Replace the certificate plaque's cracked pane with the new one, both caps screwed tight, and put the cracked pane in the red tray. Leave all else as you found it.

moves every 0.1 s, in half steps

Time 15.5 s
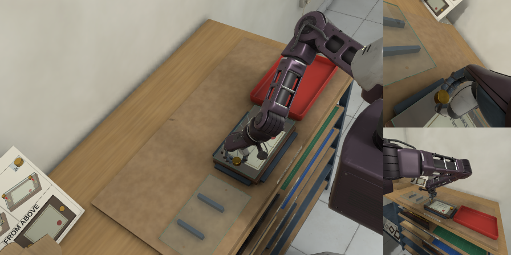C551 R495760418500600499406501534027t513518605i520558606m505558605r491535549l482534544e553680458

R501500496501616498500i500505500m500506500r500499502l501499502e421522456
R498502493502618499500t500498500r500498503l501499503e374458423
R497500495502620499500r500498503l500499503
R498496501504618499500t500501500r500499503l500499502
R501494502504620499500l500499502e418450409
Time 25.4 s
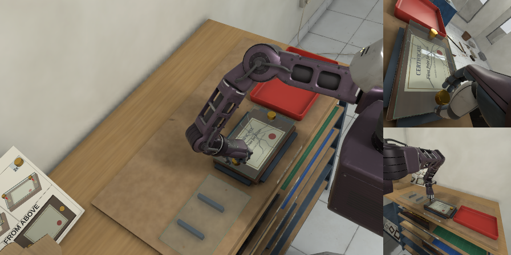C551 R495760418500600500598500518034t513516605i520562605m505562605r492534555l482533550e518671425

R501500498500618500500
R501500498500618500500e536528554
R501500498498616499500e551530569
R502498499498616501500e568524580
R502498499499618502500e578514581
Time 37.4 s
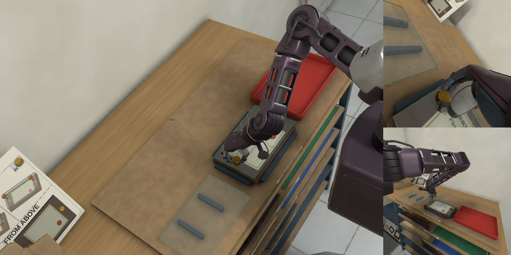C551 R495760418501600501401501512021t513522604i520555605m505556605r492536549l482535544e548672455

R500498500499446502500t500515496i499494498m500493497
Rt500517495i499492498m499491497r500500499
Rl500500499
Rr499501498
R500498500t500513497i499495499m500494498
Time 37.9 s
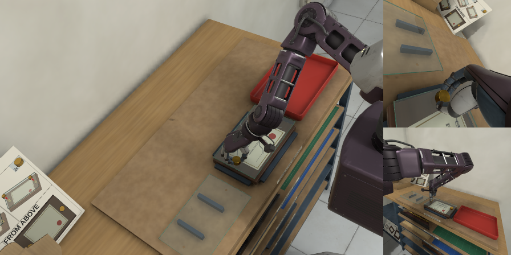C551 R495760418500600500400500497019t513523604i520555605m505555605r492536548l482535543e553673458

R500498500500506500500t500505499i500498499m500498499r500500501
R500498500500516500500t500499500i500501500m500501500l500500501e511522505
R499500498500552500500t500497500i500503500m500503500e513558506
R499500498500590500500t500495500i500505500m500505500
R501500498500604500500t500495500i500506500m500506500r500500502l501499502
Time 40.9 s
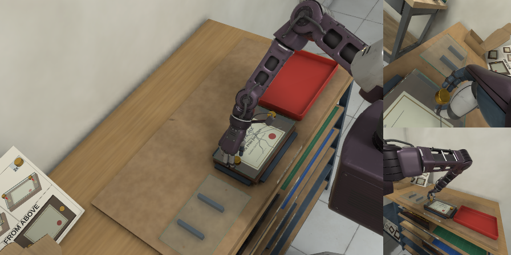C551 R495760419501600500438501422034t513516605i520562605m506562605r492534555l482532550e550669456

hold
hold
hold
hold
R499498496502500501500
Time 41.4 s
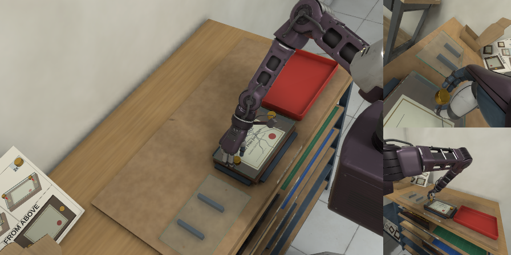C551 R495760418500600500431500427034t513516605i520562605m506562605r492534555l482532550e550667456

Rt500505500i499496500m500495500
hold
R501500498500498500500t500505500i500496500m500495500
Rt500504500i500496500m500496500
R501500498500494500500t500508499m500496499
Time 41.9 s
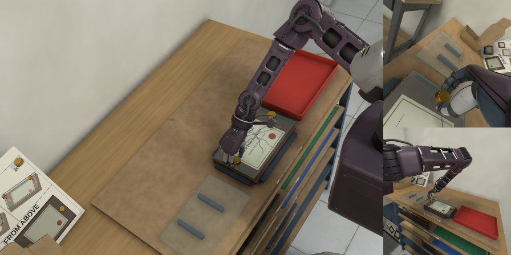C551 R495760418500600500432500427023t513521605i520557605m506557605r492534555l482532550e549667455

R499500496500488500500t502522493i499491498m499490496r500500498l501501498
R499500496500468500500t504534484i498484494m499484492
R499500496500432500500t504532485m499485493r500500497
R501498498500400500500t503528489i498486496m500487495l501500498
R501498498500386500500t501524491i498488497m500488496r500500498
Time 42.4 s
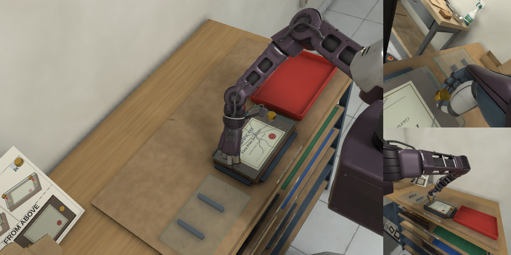C551 R495760418500600500480500402018t514525604i520556605m505555605r492534553l483533547e549676456

R499498496500382500500t500519493i498490497m500490496r500500498l500500498
R501500496500384500500t499514496i499492498m500492498r500500498l500500498
R501500496500384500500t499509497i499495498m500495498r500500498
R501500496502386501500t498506498i499496499m500496499r500500498l500500498e423496436
R501500496502384501500t499505499i499497500m500497499r500500498e419464422
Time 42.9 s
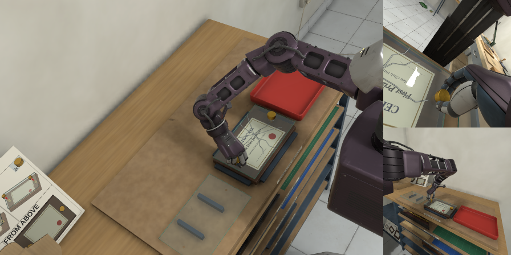C551 R495760418499600499573500432020t513523604i520556605m505555605r492534550l482533545e532682443

R501498498502384501500i500497500r499501499l500501499
R500498500502384499500t499511497i500495498m500495498
R502500501502384499500i499494498r499501499
R502500501502382501500t499509498i499495499m500496499l500501499
R502498501500384500500t500511497i499495499m500495498e488478478
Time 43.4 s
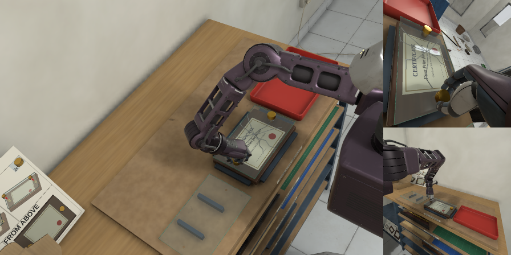C551 R495759418500600499596500528020t512523604i520556605m505555605r491535548l482535544e518671426

R502498501500384500500t501515495i499493498m500493497r500501499e497486495
R500500500502386501500t501515496m500494498r500501499e507490510
R500498500501384502500t501513497i499495499e510488515
R500498500501386502500t501514496
R500498500500386500500
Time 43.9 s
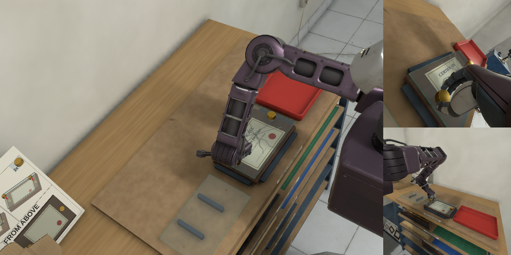C551 R495759418500600500525500597020t513523604i520555605m505555605r491536547l482535543e519667427

R500498500500384500500t500512497i500496499m500496499
R501500498500386500500t500510498e534492548
R501500498500386500500t499509498i500497499m500497499e559522582
R501500498499386502500t499507498i499497499e581532599
R501500498498384501500t500505499i499498499m501498499e597532597
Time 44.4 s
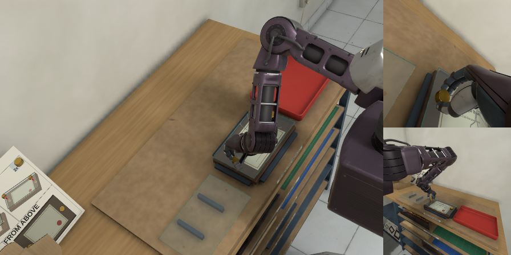C551 R495759418501600500438500578020t512523604i520556605m505556605r491536547l482535543e530666441

R501498498499402502500t500504499r500500501l500499501e595530582
R500494500499446502500t501507499i499497500m500496499r500499502l500499502e564520550
R498492499499482502500t501511497i499494499m500494498r500500501l500500501e534514525
R499490498t501514496i499492498m499492497e517508511
R499492498t501511497i499494498m500494498r500501498l500501499e512508508
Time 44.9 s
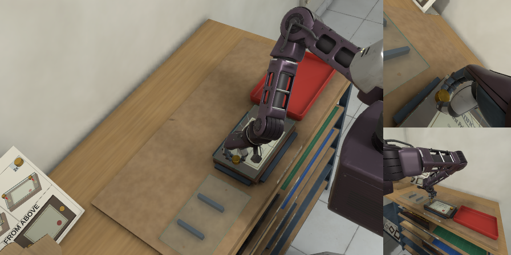C551 R495758418500600500410500543020t512523604i520556605m505555605r491536549l482535544e544671452

Rt501509498i499496499m500495499
Rt501508498m500496499
hold
R501498498t500506498i500496499m500496498
Rt500505499i500497499m500497499r500500501
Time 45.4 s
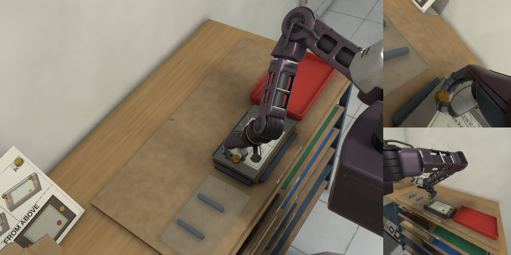C551 R495757418500600500410500543021t512523604i520556605m505555605r491536547l481535543e544671453

R498484501500502500500e509496505
R494470507500504500500t500509498i499496499m500496499e521496513
R475470528500512500500t501513497i499494499m500494498e528510517
R458484552500520500500r500500499e516514509
R442494570502526501500t501512497
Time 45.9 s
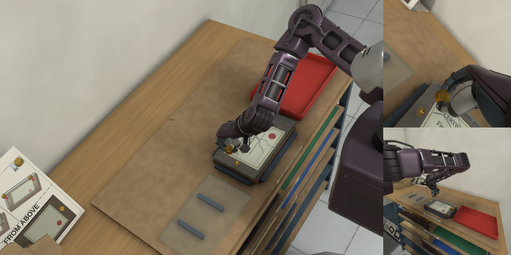C551 R489753426500600500415500552020t512523604i520556605m505555606r491536548l481535544e548673455

R436496575502528501500t501509498i499495499m500495498l501500499
R436498575502530501500t500507499i499496499m500496499
R439500574502530501500t500505499i500497499m500497499l501500500
R451524561500524500500t500504499i500498499m500498499r500499502l500499502
R465554542500516500500t500504499r500499503
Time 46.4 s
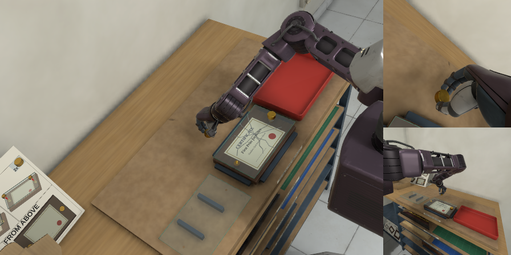C551 R475754443501600500428501570021t512522605i520556605m505555606r492536548l482535543e543675452

R482570520502508501500t500503499r500499503l500499503
R494568505t500504499r500499503
R501552496t501509498i499496499m500496499r500500501
R501534496t501514497i499494499m500494498r500501499l500500499
R501516496t502516495i499493498m500493497r500500498
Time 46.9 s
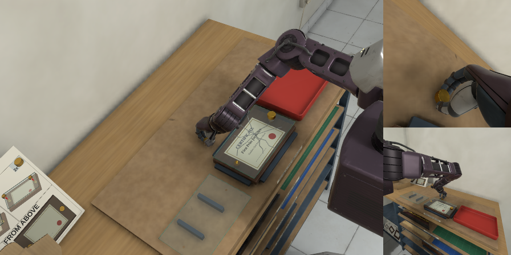C551 R472770446501600500431500572020t512523605i520556605m505555605r492535550l482534546e540685449

Rt501514496r500500498l501501498
R501500498t501511497i499494499m500494498r500501498l501501498
Rt501510498m500495499r500501498
Rl500501499
Rt500506499i499497499m500497499
Rt500501500i500499500m500499500r500500501l500500501
Rt500499500i500502500m500502500
Rt500497500i500504500m500504500
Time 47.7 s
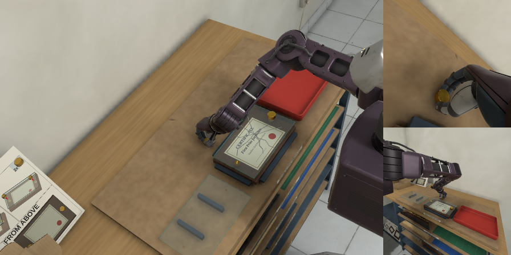C551 R472770446500600500431500572023t513521605i520557606m505556606r492536549l482535544e540686449

Rt500492499i500508499m500509499r500499501
Rt500491500i500509500m500509500r500498503l500499501
Rt500494500i500505500m500506500l500498504
Rr500500502
Rr500500502l500500503
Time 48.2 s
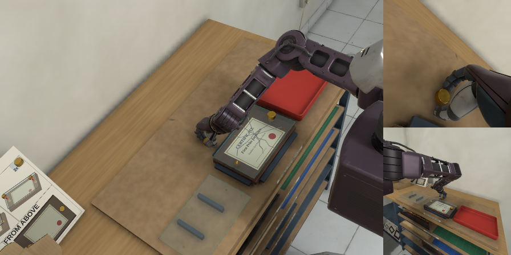C551 R472770446500600500431500572039t512513605i520565605m505565605r492534552l482533548e540686449

Rl500500501
Rr500500502l500500501
Rr500500502l500500501
R499490498
R501470496r500500502l501500501
R503444497500504500500
R511420499500508500500e511438514
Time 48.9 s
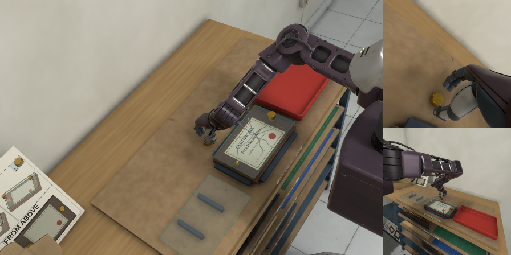C551 R472762446500600500432500573039t513513605i520565605m505565605r492534555l482533550e541682450

R527418500500522500500
R557436498500550500500
R582458499500574500500e516466509
R594474500501586498500e497454495
R596478501499592498500e484436483
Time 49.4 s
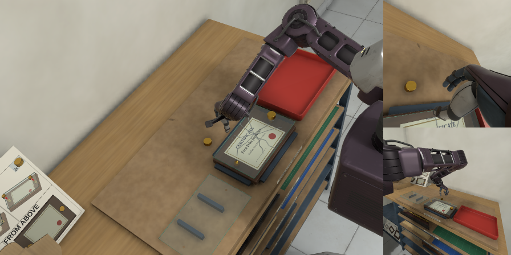C551 R487750447499600500471500596039t513513605i520565605m505565605r492534555l482533550e544670453

R596480499499592498500e480432475
R596478499501592496500e485430475
R596480501501592496500e486434471
R595480503501596498500e491438472
R586484504501602498500e505460489
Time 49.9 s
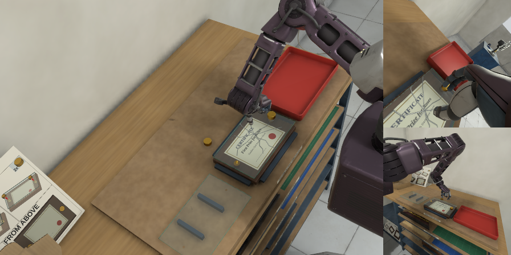C551 R514745447499600500557501582039t513513605i520565605m505565605r492534555l482533550e541653446

R569488508501606498500
R547498512499614498500
R529504515499618498500
R518508516499620498500e520532523
R513510514500620500500e525526522
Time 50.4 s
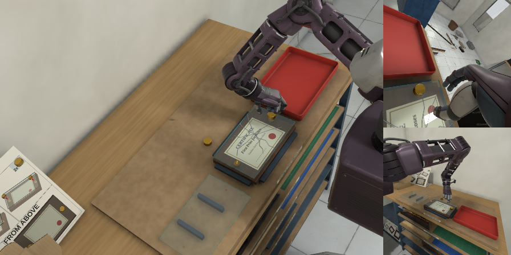C551 R523745451500600499600500494039t513513605i520565605m505565605r492534555l482533550e547656451

R509510513500620500500
R508508515500620500500
R508508517500620500500
R506508514500618500500e582540539
R505508512500620500500e607548540
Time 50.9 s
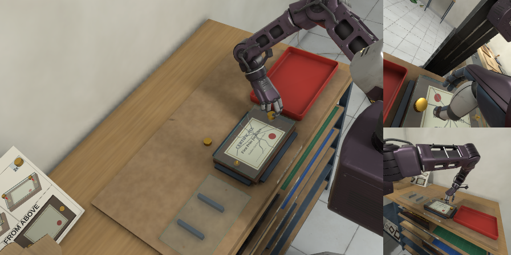C551 R525747456500600500543500410039t513513605i520565605m505565605r492534556l482533550e560664459

R505508510500622500500e623554534
R506508508499622502500e633552522
R504506507501620502500e628544511
R502504509502620501500
R500504506501614502500e600512492
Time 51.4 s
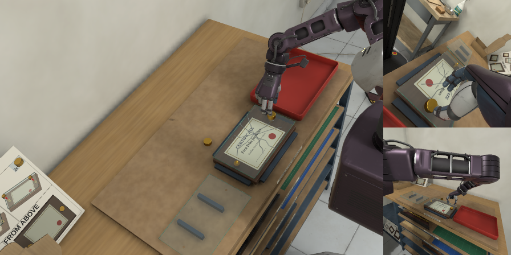C551 R526749459501600500449501414039t513513605i520565605m505565605r492534556l482533550e590674464

R501504504501602502500e589510489
R501504504501586502500
R499502504499562502500
R498500499499538502500
R499500498499518502500
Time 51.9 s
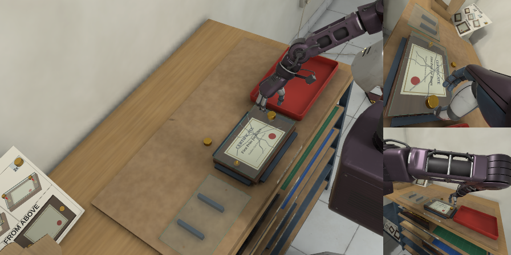C551 R526751460500600500406500466039t513513605i520565605m505565605r492534556l482533550e604674462

hold
hold
hold
R499514498
R501530498
R501536498
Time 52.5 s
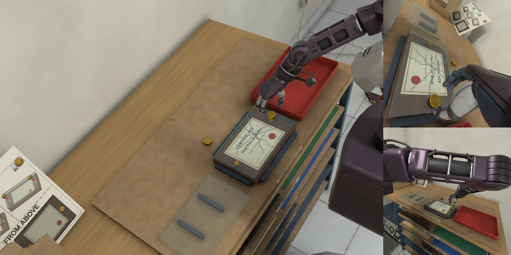C551 R526754460499600500406499467039t513513605i520565605m505565605r492534556l482533550e603675462

R501532498
R499526498
R499524496e501522498
R499514498e502520499
hold
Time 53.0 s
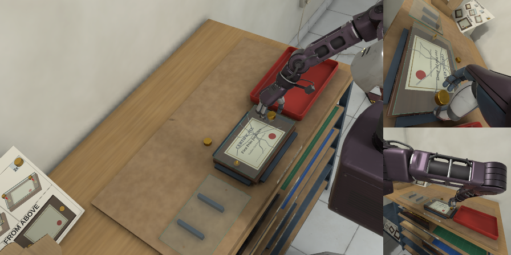C551 R526760460500600500406500467039t513513605i520565605m505565605r492534556l482533550e602680463

hold
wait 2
Rt500506500i500495500m500495500
hold
Ri500495500m500495500
R501500496500498500500t500505500i500495500m500495500
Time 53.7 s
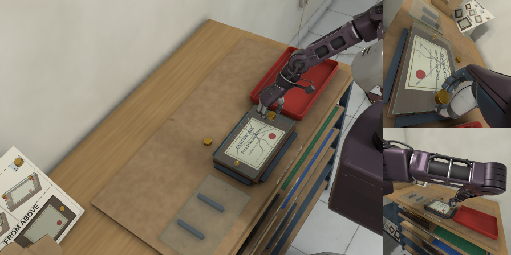C551 R526760460499600500406499466029t513519605i520560605m505560605r492534556l482533550e602680463

Rt500505500i500495500m500495500
R501500498501496498500t500505499i500498500m500498500
R499498498502490499500t501517495i499492498m500492497r500500498l500500499
R499500498502478501500t503528489i498487496m499486494l500500498
R498500499500442500500t503529488i498485495m499485494r500500497
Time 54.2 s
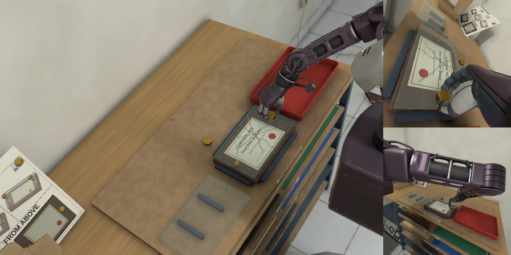C551 R526761460500600501409500459020t514524604i520556605m505556605r492534554l482533549e601680463

R498498499500406500500l500500498
R497498497500388500500t501525490m500487495r500500498l500500498
R497498497500382500500t499521492i498488497m500489496r500500498
R497498497500380500500t498517494i499492498m500492497r500500498l501500498
R497498497500380500500t497513496i499494499m500494498r500500498e395502496
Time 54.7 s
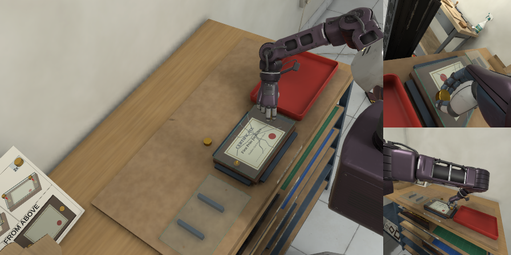C551 R526761460499600500489500401019t515524604i520555605m504555605r492534551l482533546e583686464

R497500495501384498500t496509498i500496499m501496499r500500498l500501498e388476490
R497500495501386498500t496506498i500498499m501498499r500500498l500500498e377444480
R499498498502384499500t496505499i500499500m501499500r499501498l500501499e377434472
R500498500502384499500t497505499i500501500m500501500r499501500
R501498498502382499500t498508498i499497499m500498499l500500501
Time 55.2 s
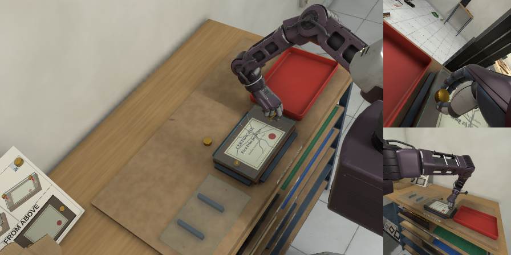C551 R526761460499600499579500438021t512522604i520557605m505556605r491535549l482534544e556675459

R502498499502382499500t500512497i499494498m500496498r500501500e445464473
R502498499502380499500i499493498m500495498r500501499l500500499
R502498501502382499500t501516495i499491498m500493498
R502498501502382501500t502519494i499490498m500492498r500501498e493474494
R502498501500382500500l500501499e512478503
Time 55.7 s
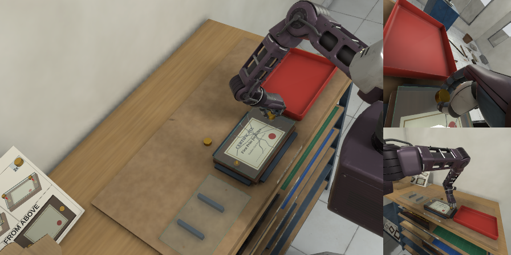C551 R526761460500600499596500528019t511523604i520555605m506555605r491536548l482534543e547667454

R502498499500384500500t503517495i498492498m499493498e526488512
R501498498502384501500t503513496i498495498m499496498e537492517
R501498498502384501500t503509498i499497499m500498499e553502524
R501498498500384500500t501507498i500497499m500499499e574512530
R500498500499384502500
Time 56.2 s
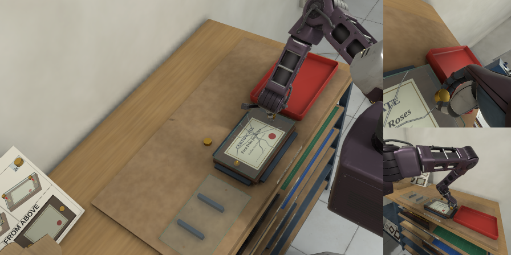C551 R526760460501600499515500599020t513523604i520556605m505555605r492536547l482535543e558666459

R498498499499384502500t500509498i499495499
R499498498501384502500t500511497i499494498m500497499e634526527
R499498496501384502500t501515496i499492498m500495499e652540515
R499498498499382502500m500494498e649538502
R501498498499388502500i499491498m500493498e621528492
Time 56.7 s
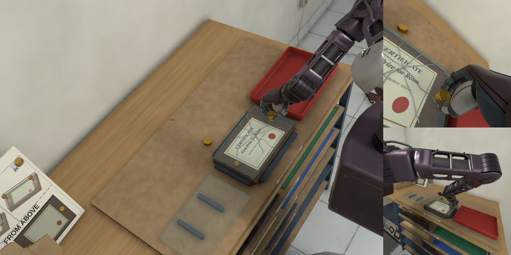C551 R526760460501600500422501563019t512524604i520556605m505556605r492536547l482535543e590673464

R500496500501424502500
R498496499501468502500t501512497i498492498m501494498
Rt500510497i498494498m501495498
Rt500508498i499495499m501497499
Rt500506498i500497499m500498499
